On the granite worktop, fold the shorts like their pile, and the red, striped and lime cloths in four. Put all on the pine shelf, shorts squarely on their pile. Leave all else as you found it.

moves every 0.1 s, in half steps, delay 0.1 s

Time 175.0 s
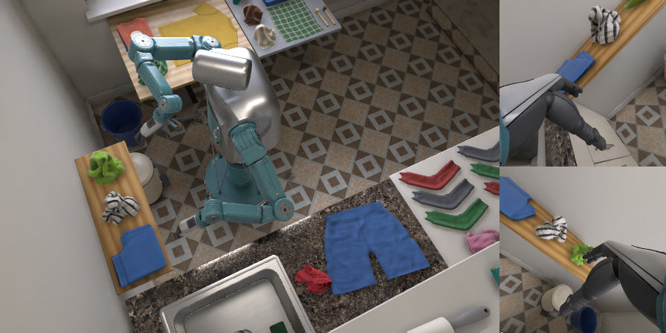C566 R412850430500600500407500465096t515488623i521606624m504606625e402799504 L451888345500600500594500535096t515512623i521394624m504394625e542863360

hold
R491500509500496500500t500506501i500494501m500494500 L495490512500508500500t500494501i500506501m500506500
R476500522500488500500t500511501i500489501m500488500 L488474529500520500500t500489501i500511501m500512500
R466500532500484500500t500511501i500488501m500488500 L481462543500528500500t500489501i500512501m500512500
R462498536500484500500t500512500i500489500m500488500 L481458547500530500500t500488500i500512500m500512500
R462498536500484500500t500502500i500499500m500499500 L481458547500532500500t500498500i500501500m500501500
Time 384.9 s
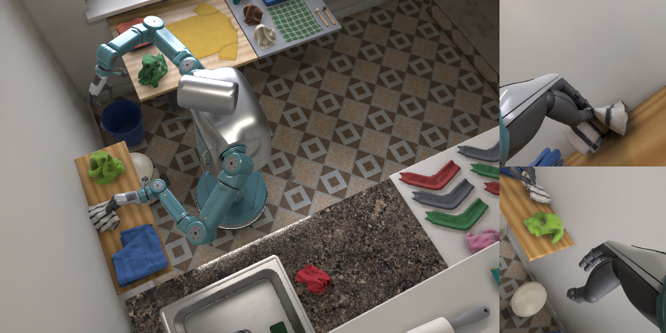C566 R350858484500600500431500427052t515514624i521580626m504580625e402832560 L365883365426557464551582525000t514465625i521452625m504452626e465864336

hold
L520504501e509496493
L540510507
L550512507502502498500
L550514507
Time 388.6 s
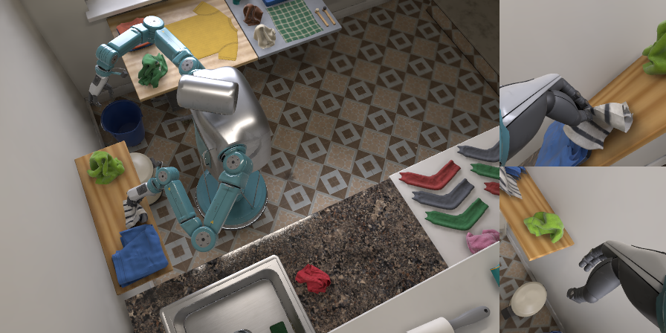C566 R350858484500600500431500427052t515514624i521580626m504580625e402832560 L394872370472595487586531541000t514465625i521452625m504451626e469850327

L512470507516500467500
L516476507516500467500
L519480509514500467500e480472503
L521484511514500469500e484464501
L523486514516500469500e488460499
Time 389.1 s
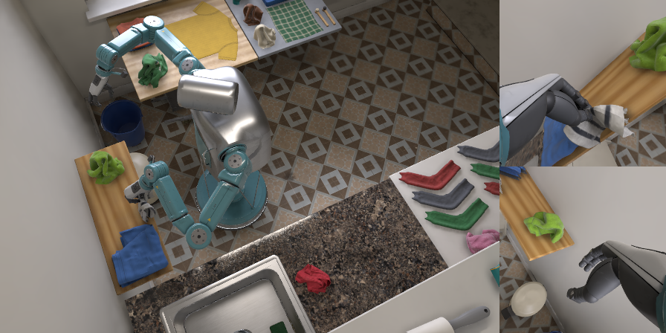C566 R350858484500600500431500427052t515514624i521580626m504580625e402832560 L400865373502600501590498543000t513465625i522452625m504451626e463839327

L527490514516500469500e492460499
L523494510512500475500t509451470e496470500
L512498505e498484500
hold
L500502500500500498500
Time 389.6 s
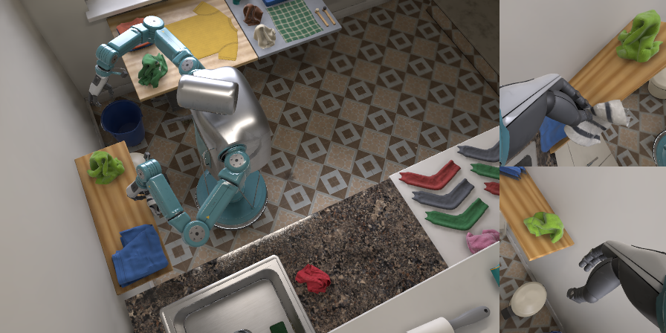C566 R350858484500600500431500427052t515514624i521580626m504580625e401832560 L405864375519598509588480542000t513465625i522452625m504451627e462833327

hold
hold
hold
hold
hold
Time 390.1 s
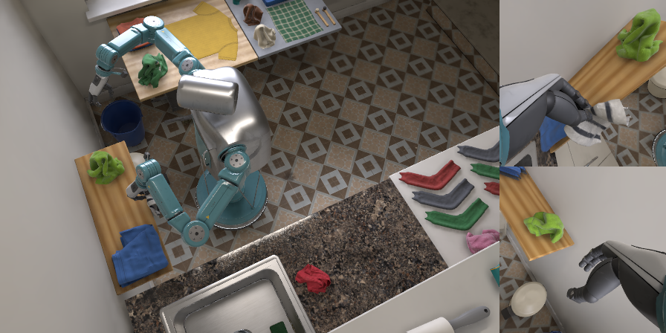C566 R350858484500600500431500427052t515514624i521580626m504580625e401832560 L405864375519598509588479542000t513465625i522452625m504451627e462833327

hold
hold
hold
hold
hold
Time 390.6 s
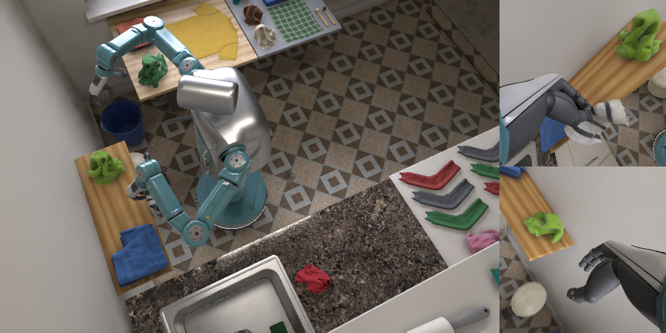C566 R350858484500600500431500427052t515514624i521580626m504580625e401832560 L405864375519598509588479542000t513465625i522452625m504451627e462833327

hold
hold
hold
hold
hold
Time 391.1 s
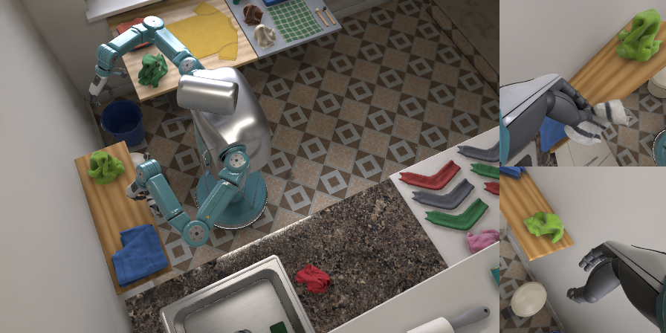C566 R350858484500600500431500427052t515514624i521580626m504580625e401832560 L405864375519598509588479542000t513465625i522452625m504451627e462833327

hold
hold
hold
hold
hold
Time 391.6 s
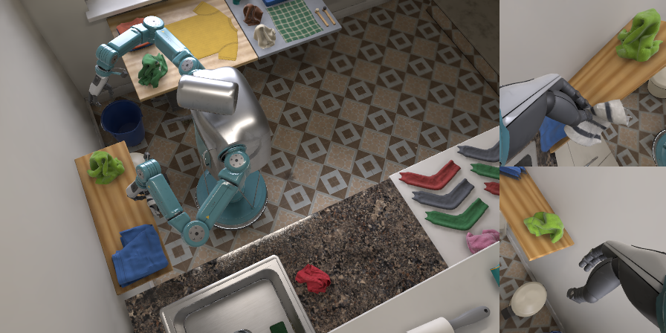C566 R350858484500600500431500427052t515514624i521580626m504580625e401832560 L405864375519598509588479542000t513465625i522452625m504451627e462833327

hold
hold
hold
L496522500
L492544497
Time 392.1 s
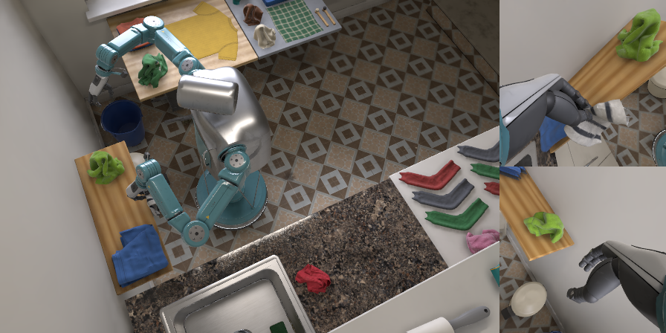C566 R350858484500600500431500427052t515514624i521580626m504580625e401832560 L405864375519598509588479542000t513465625i522452625m504451627e462833327

L486556493500500502500
L481552491
L475548490500500504500
L469544488498500506500
L463540486495500508500
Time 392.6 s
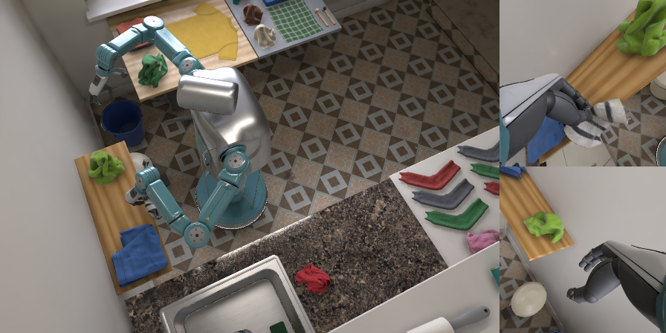C566 R350858484500600500431500427052t515514624i521580626m504580625e401832560 L400877373517598508589481542000t513465625i522452625m504451627e463840327

L459536483495500508500
L457532481497500508500
L457528481497500508500
L455524481497500508500
L453522481495500508500
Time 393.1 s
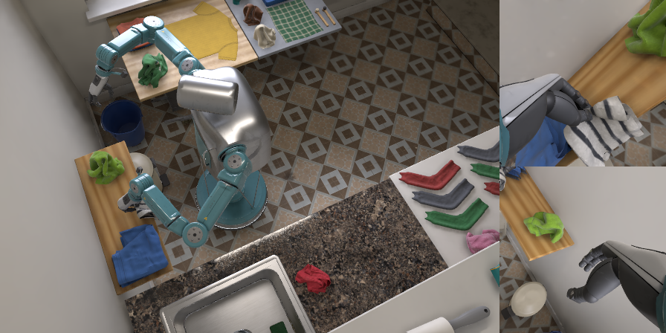C566 R350858484500600500431500427052t515514624i521580626m504580625e401832560 L387886368511599505590488543000t513465625i522452625m504451626e461845329

L453522481495500508500e489504509
L453520481495500510500e487502509
L451518479497500510500
L451520479497502508500
L451518479495502508500
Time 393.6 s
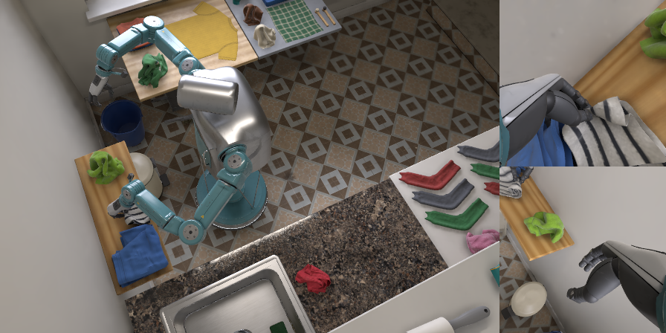C566 R350858484500600500431500427052t515514624i521580626m504580625e401832560 L375892363504600502590496542000t513465625i522452625m504451626e457847332

L453518479495502510500
L453518481495502510500
L455516481495502510500
L471510488
hold
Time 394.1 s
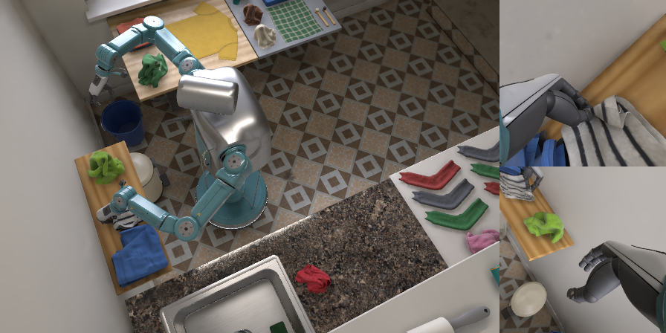C566 R350858484500600500431500427052t515514624i521580626m504580625e401832560 L363896358497600499591503541000t513465625i522452625m504451626e454849336

hold
L500500500
hold
L498502500t508455474i496527484m501516490
L496506498t504476490i498507496m500500496
L494506496500498500500t502504499i500484501m500480501
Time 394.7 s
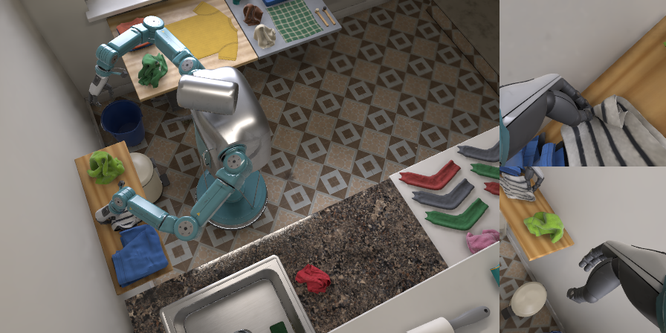C566 R350858484500600500431500427052t515514624i521580626m504580625e401832560 L363896358497600499591504541000t513465625i521452625m504449626e453849336

L492500495t502515500i500480500m500478499
L494494498t502519500i501475499m500480499
L496490500t500514501i500485500m500491499
L498490500t500505500i500494500m500498500
L496490498
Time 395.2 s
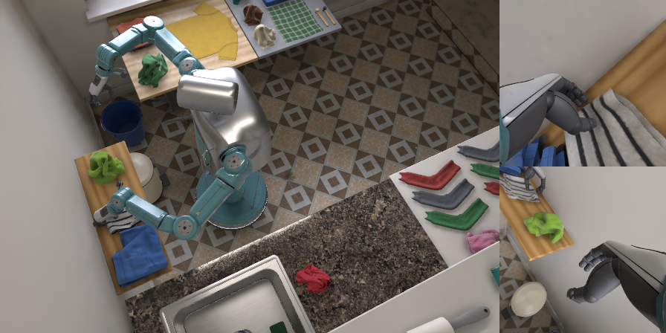C566 R350858484500600500431500427052t515514624i521580626m504580625e402832560 L362895357497600498591504542040t515481624i521426625m504426625e452849337

L498490498t500499500
L498490500
L498490500
L498490500
L500492500
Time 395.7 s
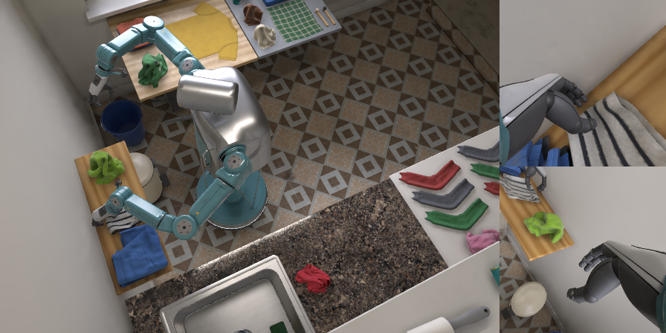C566 R350858484500600500431500427052t515514624i521580626m504580625e402832560 L361892357497600498591504542038t515480624i521426625m504427625e452848337

L500496500
hold
hold
L506472500
L514448501500502500500e507470486
L532446504502502498500
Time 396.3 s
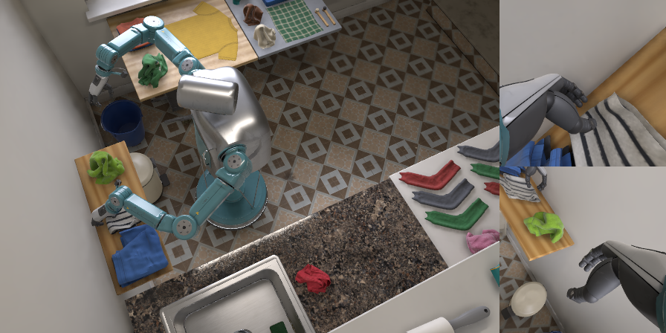C566 R350858484500600500431500427052t515514624i521580626m504580625e402832560 L362888357497600498591504542038t515480624i521426625m504427625e453845335

L549464509502500496500
L563482512502500496500
L567490514502500496500
L569500515
L567510516
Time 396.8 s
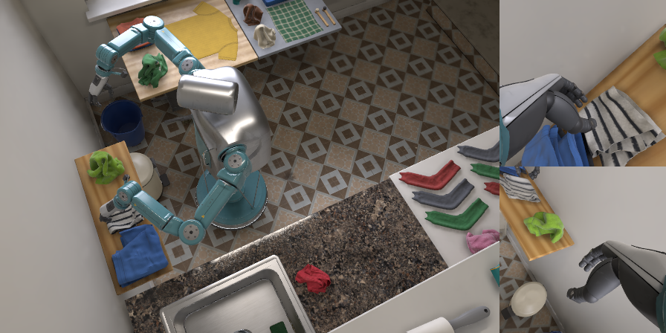C566 R350858484500600500431500427052t515514624i521580626m504580625e402832560 L376881360499600500591501541038t515480624i521426625m504427625e461843329

L565522516
L557526516500500498500e533506484
L535518510
L514506505
L502502500
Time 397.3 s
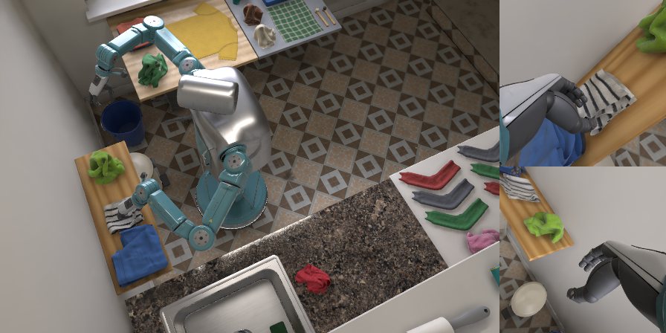C566 R350858484500600500431500427052t515514624i521580626m504580625e402832560 L389885363499600500591501541038t515480624i521426625m504427625e468845326

hold
hold
L498512500
L498526500498500502500
L498534500498500504500
L500534500498500506500
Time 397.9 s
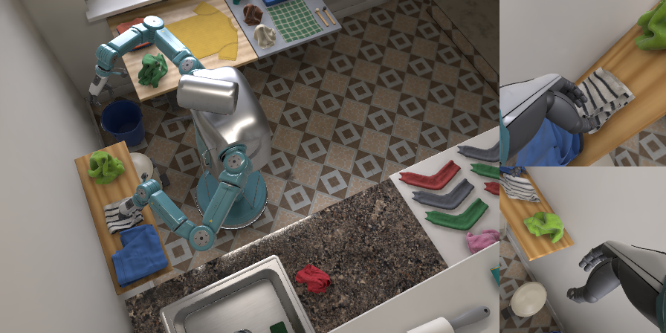C566 R350858484500600500431500427052t515514624i521580626m504580625e402832560 L389889363499600499591501541038t515480624i521426625m504427625e469847326

L498532500498500506500
L500530500498500504500
L500518502
L500508500
hold
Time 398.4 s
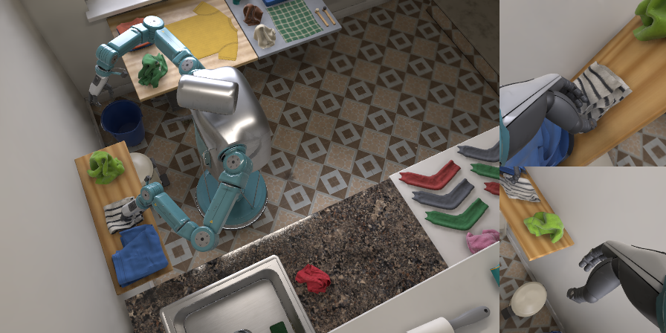C566 R350858484500600500431500427052t515514624i521580626m504580625e402832560 L389896363496600498591505541038t515480624i521426625m504427625e470850326

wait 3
L500502500
hold
L500504500
hold
L500504500
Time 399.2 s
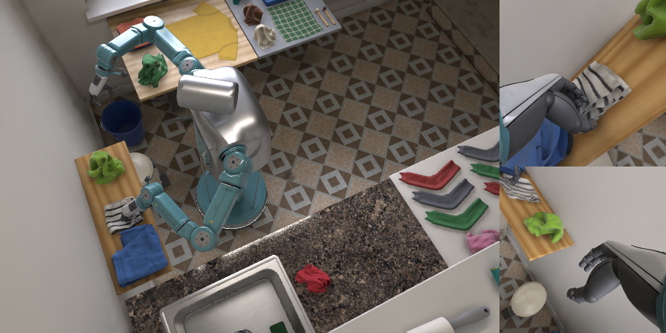C566 R350858484500600500431500427052t515514624i521580626m504580625e402832560 L389896363496600498591505541038t515480624i521426625m504427625e470850327

L500504500
L500504500
hold
L500502500
hold
hold
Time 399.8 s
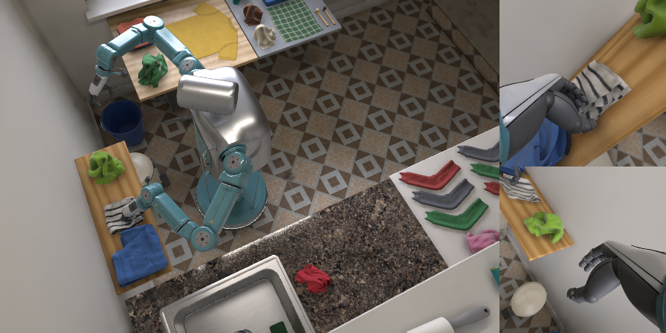C566 R350858484500600500431500427052t515514624i521580626m504580625e402832560 L389897363496600498591505541038t515480624i521426625m504427625e470851327

hold
Lt500495500i500504500m500506500
L504502502t500489500i500510500m500511500
L506502502t500489500i500510500m500511500
L508504503t500496500i500504500m500506500
L508504503t500496500i500504500m500503500
L508504505t501492498i500505499m500503499
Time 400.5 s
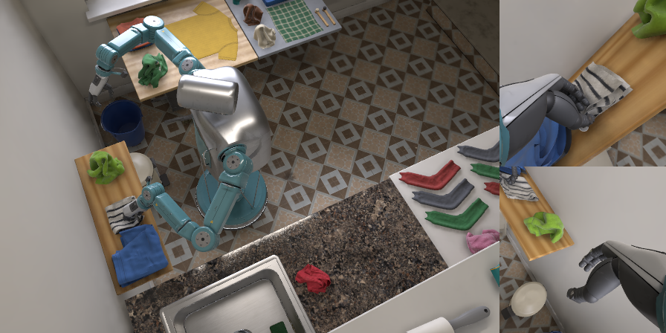C566 R350858484500600500431500427052t515514624i521580626m504580625e402832560 L390897363495600498591505541019t515470625i521436625m504437625e470851326

L508504505t503474490i499517494m500510496
L508504505t505462480i499525488m501515493
L506504502t503474487i499518493m501511496
Lt502480491i500514495m500506498
Lt502485494i501511497
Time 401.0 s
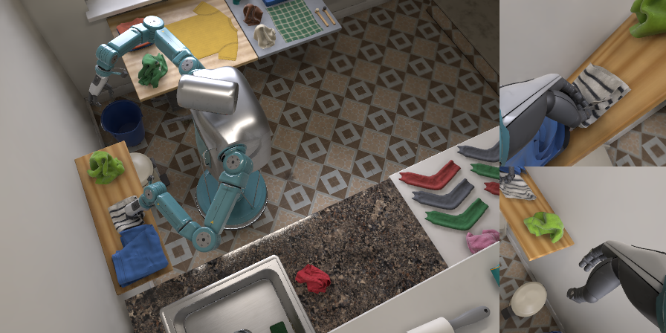C566 R350858484500600500431500427052t515514624i521580626m504580625e402832560 L391897364495600498591505541000t516459622i519443623m505444623e471851326

Lt501490496i501508497m500504499
Lt500494498i501506499m500503500
Lt500497499i500503499m500502500
Lt499499500i500502500m500501500
L502502500t499499500i500501500
L502494500t499503501i500498501m500497501
L500484500t499509501i500491501m500491501
L500476500t499514501i500487501m500487501
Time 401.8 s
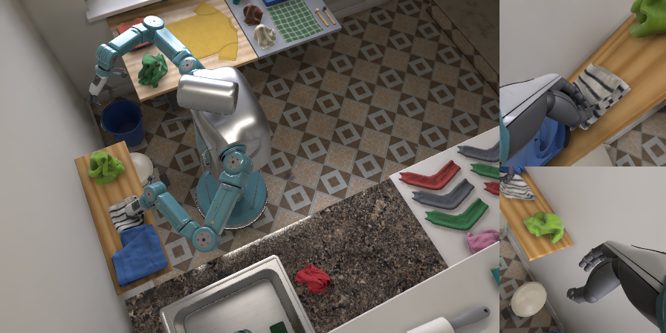C566 R350858484500600500431500427052t515514624i521580626m504580625e402832560 L392897364496600498591505541005t516462623i521442625m504443625e471851326

L500472502t500512501m500489500
L500472500m500494500
L498474500
hold
L500494500
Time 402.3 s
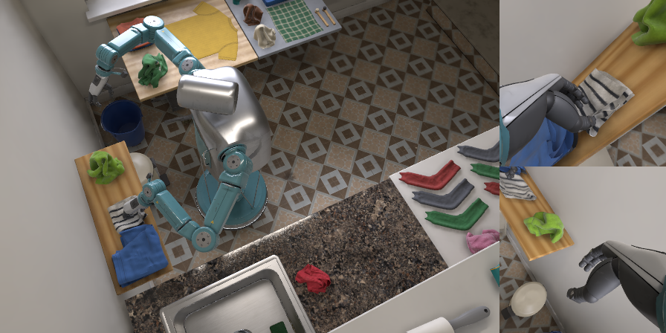C566 R350858484500600500431500427052t515514624i521580626m504580625e402832560 L391890364496600498591505541031t515476624i521430626m504430625e470848326

hold
L500500500
hold
L494486506
L483456513
L464442526
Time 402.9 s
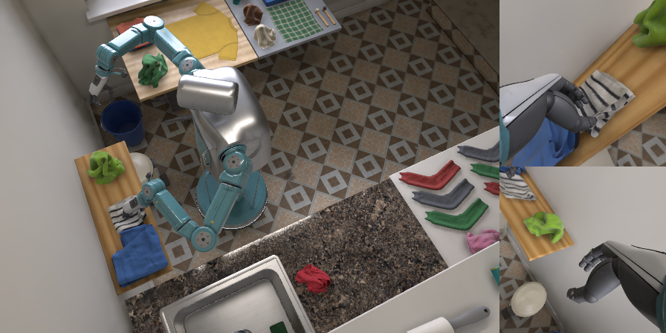C566 R350858483500600500431500427052t515514624i521580626m504580625e402832560 L391888365496600498591505541031t515476624i521430626m504430625e468847326

L450452535
L437470542e431482538
L429482543500500498500
L427490543500502498500
L427494543502502498500
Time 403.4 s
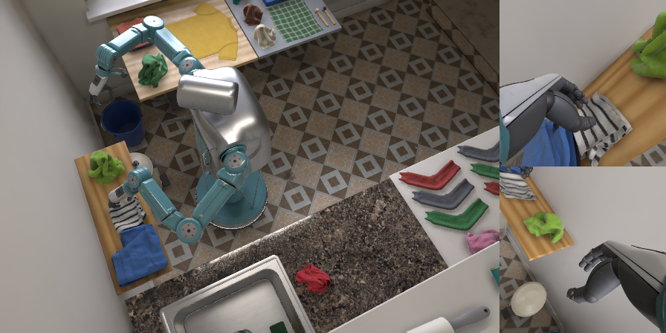C566 R350858484500600500431500427052t515514624i521580626m504580625e402832560 L376878375497600498591503541031t515476624i521430626m504430625e451843337

L427494541502502498500
L427494543
L427496545500500498500
L431498548500500498500
L433504550
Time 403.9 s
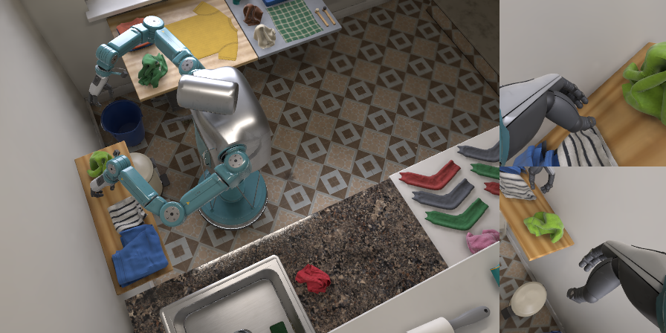C566 R350858484500600500431500427052t515514624i521580626m504580625e402832560 L357877386500600499591500540031t515476624i521430626m504430625e436841353

L437514550e459490573
L443530550e467498572
L453546549e475506569
L468544536e485506551
L485524517
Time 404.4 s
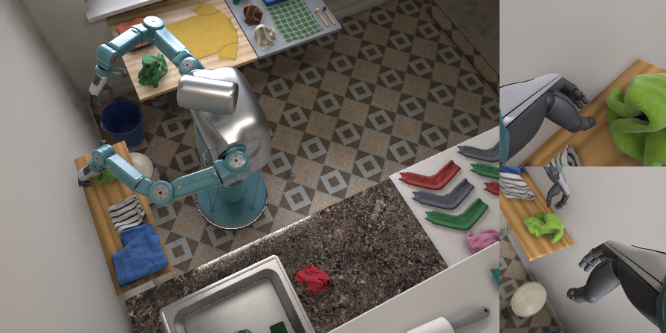C566 R350858484500600500431500427052t515514624i521580626m504580625e401832560 L343883398500600499592500540031t515476624i521430626m504430625e428840369

hold
hold
hold
L500512502502500500500
L498520504e500502502
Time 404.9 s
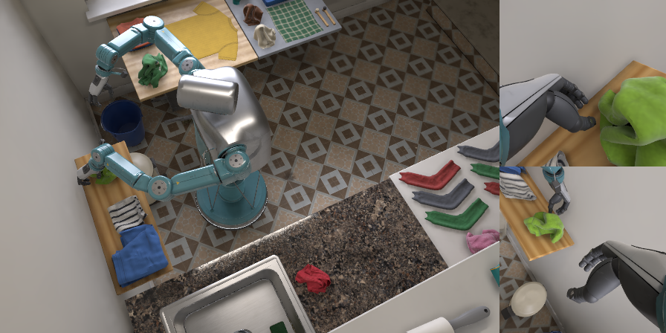C566 R350858484500600500431500427052t515514624i521580626m504580625e402832560 L342886400500600499592501540031t515476624i521430626m504430625e428840372

L498526506e500500504
L498522506e498500506
L500524506500502500500e498506506
L498524504
L498526506
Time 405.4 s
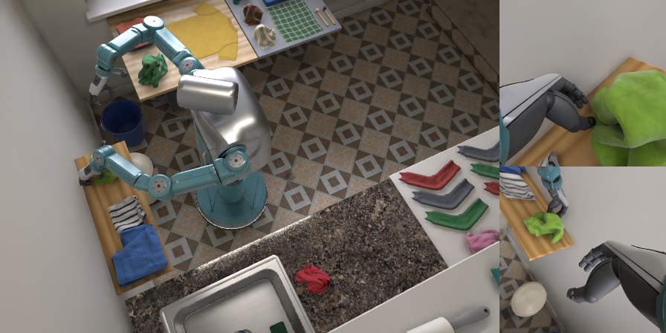C566 R350858484500600500431500427052t515514624i521580626m504580625e402832560 L341892401500600500592500539031t515476624i521430626m504430625e427841373

L498524506
L500514502
L500504500
hold
L500500500
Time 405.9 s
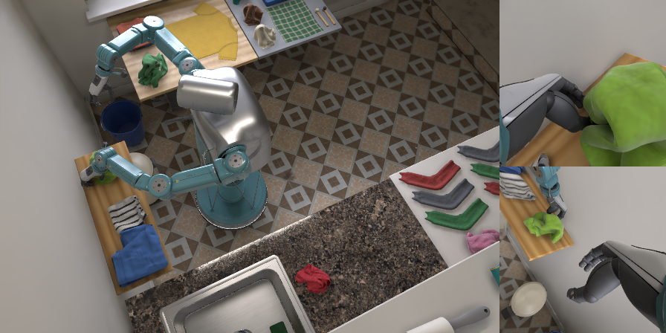C566 R350858484500600500431500427052t515514624i521580626m504580625e402832560 L341896402500600500592500539031t515476624i521430626m504430625e427843375

hold
L500502500
L500504500
L500506500
L500508500
L500508500
L500506500
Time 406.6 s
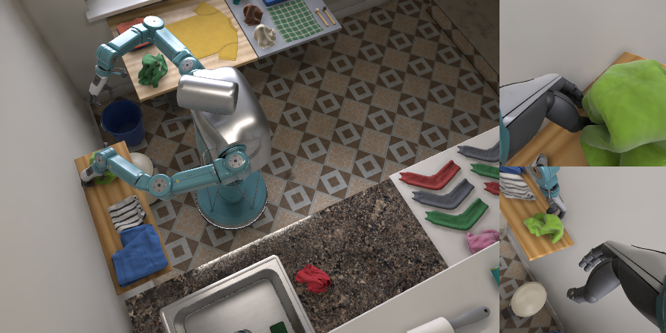C566 R350858484500600500431500427052t515514624i521580626m504580625e402832560 L341897402500600500592500539031t515476624i521430626m504430625e427844375

L500506500
L500506500
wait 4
Lt500494500i500506500m500505500
L502506502
L504506502i500506500m500505500
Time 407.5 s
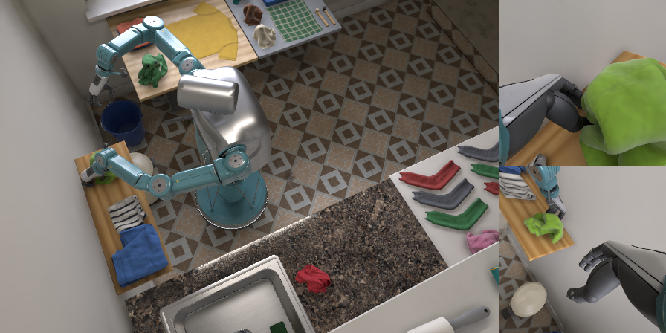C566 R350858484500600500431500427052t515514624i521580626m504580625e402832560 L341897402500600500592500539027t515474625i521433626m504433625e427844375

L506504500t501495500i500506500m500505500
L506506500t501495500i500506500m500505500
L504506500t501495500i500506500m500505500
L504506500t501495500i500506500m500505500
L504506500t501494500i500506500m500505500
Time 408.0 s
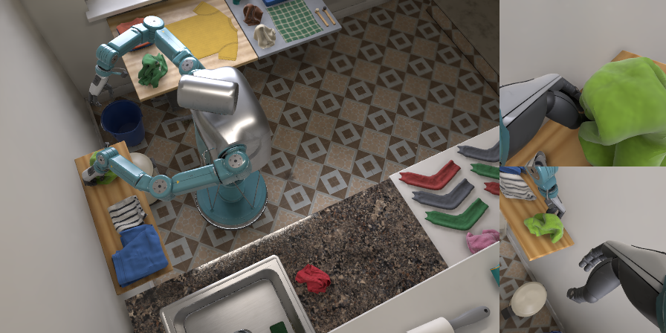C566 R350858484500600500431500427052t515514624i521580626m504580625e402832560 L342897403500600500592500539013t515469625i521441626m504440625e428844374

L504506500t501494500i500507500m500505500
L506508500t500494500i500507499m500505500
L506508500t500493499i500507498m500505500
L504506500t500493499m500505500
L504506500t500493500m500506500
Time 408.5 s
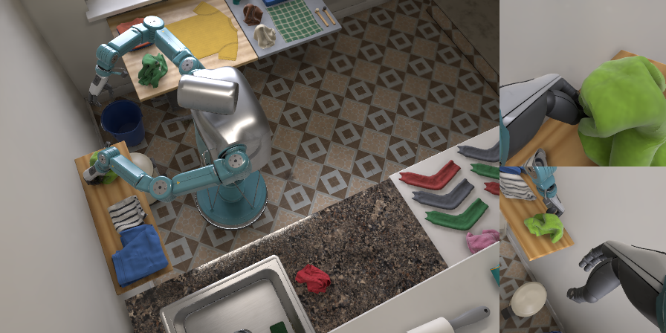C566 R350858484500600500431500427052t515514624i521580626m504580625e402832560 L343897403500600500592500539000t515462625i521450626m504448626e428845373

Lt501490497i499506498m500503498
Lt504471486i498518491m501510494
Lt507456473i496528483m501516490
Lt508453468i496531480m501518489
Lt509454469
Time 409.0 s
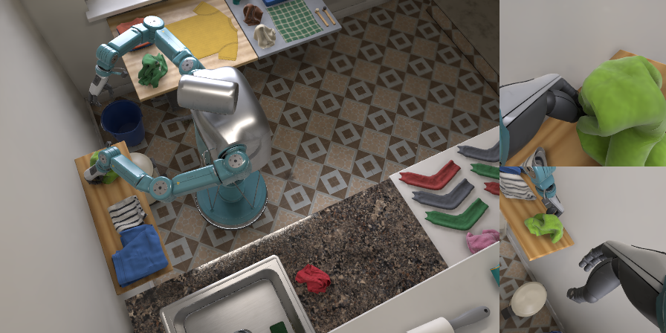C566 R350858484500600500431500427052t515514624i521580626m504580625e402832560 L344898404500600500592500539000t513458624i521453624m505450625e428845373

Lt510456470i496528482m501517490
hold
hold
hold
L503486486
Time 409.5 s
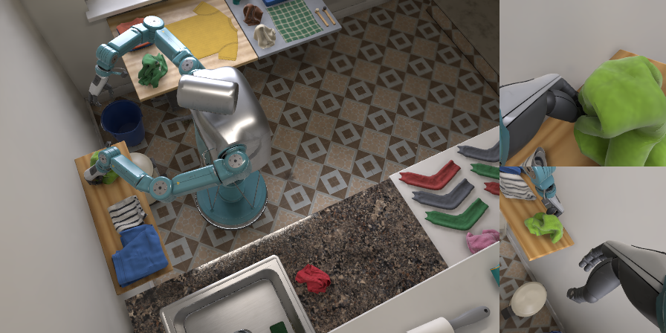C566 R350858484500600500431500427052t515514624i521580626m504580625e402832560 L344898404500600500592500539000t512455623i521457623m503450625e428845373

L508466476
L508452472500498502500
L512450477498498504500
L513450479495500508500
L515450481495500512500
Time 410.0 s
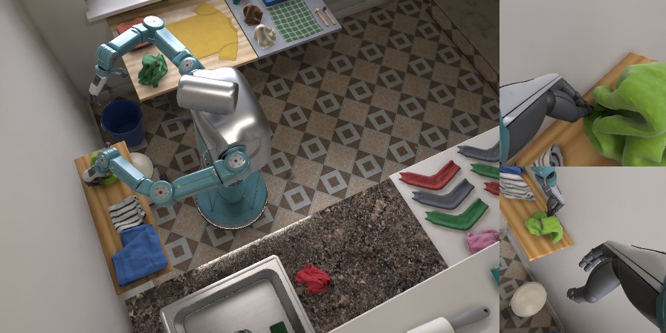C566 R350858484500600500431500427052t515514624i521580626m504580625e402832560 L346888398498600499592503540000t512455623i521457623m503450625e430841365

L517450483495500512500
L519450489495500512500e512476469
L516448497493500512500e507474478
L514448503493500512500e505474484
L514446505495500512500
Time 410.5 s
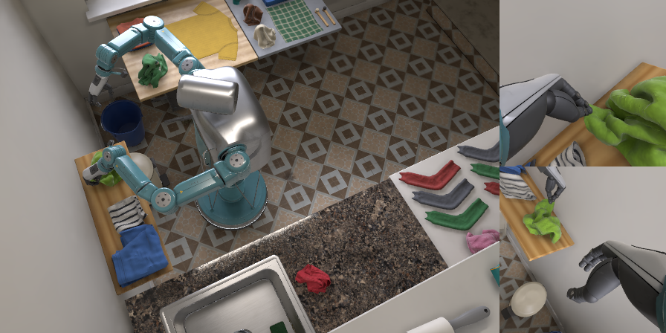C566 R350858484500600500431500427052t515514624i521580626m504580625e402832560 L349876395487599495591514540000t512454623i521457623m503450625e433836358

L514446507495500512500
L513448511495500512500
L511452511495500510500
L505468508
hold
